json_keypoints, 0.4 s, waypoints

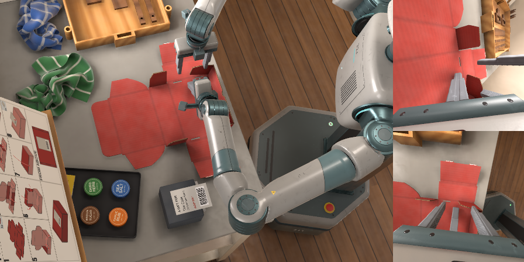R 616 -32 81, -2 -1 -100, -92 -38 2, 80. L 607 3 17, 28 -66 -70, 27 -64 72, 0. Base. Camera 672 848 1616, -6 -39 -92, -99 -11 11
{"right": {"points": [618.2, -31.1, 200.7, 662.5, -13.1, 79.9, 570.2, -51.0, 81.6]}, "left": {"points": [573.2, 82.7, 100.7, 609.5, -3.1, 24.5, 604.2, 9.7, 10.1]}, "base": [0.0, 0.0, 0.000]}

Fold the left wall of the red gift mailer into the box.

{"right": {"points": [635.0, -23.4, 192.8, 681.7, -4.9, 72.9, 589.4, -42.7, 72.6]}, "left": {"points": [573.6, 81.5, 95.5, 608.3, -3.3, 17.3, 602.8, 9.8, 3.2]}, "base": [-0.4, -0.2, -0.001]}
